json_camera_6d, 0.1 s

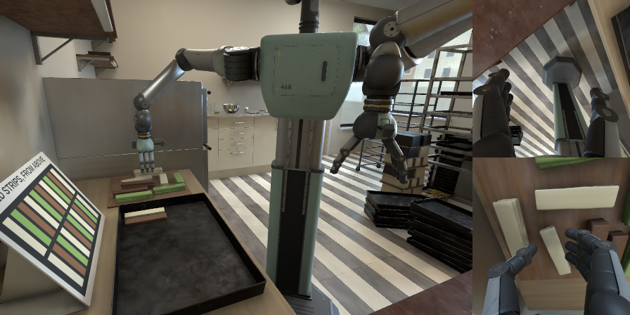R -440 47 1228, -2 95 30, 37 29 -88, 45, tips 0 -32 145, 23 31 147, 0 30 147, -23 31 147. L 325 34 620, -1 96 27, -96 -9 25, 126, tips 0 76 145, 23 -74 147, 0 -74 147, -23 -74 147. Base. Camera 472, 2 -96 -27
{"right": {"position": [-0.440, 0.047, 1.228], "rotation": [0.930, -0.091, 0.356, 0.367, 0.290, -0.884], "gripper": 0.045, "thumb": [0.000, -0.032, 0.145], "index": [0.023, 0.031, 0.147], "middle": [0.000, 0.030, 0.147], "ring": [-0.023, 0.031, 0.147]}, "left": {"position": [0.325, 0.034, 0.620], "rotation": [-0.268, 0.260, -0.928, -0.963, -0.087, 0.254], "gripper": 0.126, "thumb": [0.000, 0.076, 0.145], "index": [0.023, -0.074, 0.147], "middle": [0.000, -0.074, 0.147], "ring": [-0.023, -0.074, 0.147]}, "base": [0.000, 0.000, 0.000]}

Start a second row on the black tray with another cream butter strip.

{"right": {"position": [-0.455, 0.036, 1.276], "rotation": [0.934, -0.086, 0.348, 0.358, 0.279, -0.891], "gripper": 0.045, "thumb": [0.000, -0.032, 0.145], "index": [0.023, 0.030, 0.147], "middle": [0.000, 0.031, 0.147], "ring": [-0.023, 0.031, 0.147]}, "left": {"position": [0.325, 0.034, 0.620], "rotation": [-0.268, 0.261, -0.927, -0.963, -0.087, 0.254], "gripper": 0.126, "thumb": [0.000, 0.076, 0.145], "index": [0.023, -0.074, 0.147], "middle": [0.000, -0.074, 0.147], "ring": [-0.023, -0.074, 0.147]}, "base": [0.000, 0.000, 0.000]}
